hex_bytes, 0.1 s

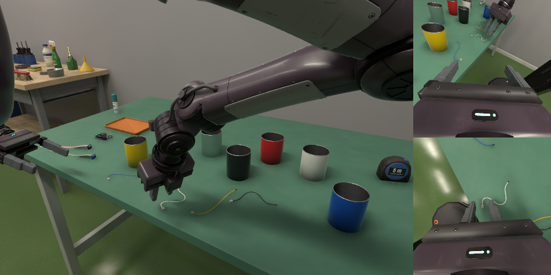R -118 371 515, -26 89 37, 83 0 56, 30. L -420 318 595, 91 38 -18, -13 -14 -98, 110. Camera 421, -1 41 91, 100 3 0

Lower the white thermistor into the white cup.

7CE7F985C7FD8057EDBA1800800800800800800000
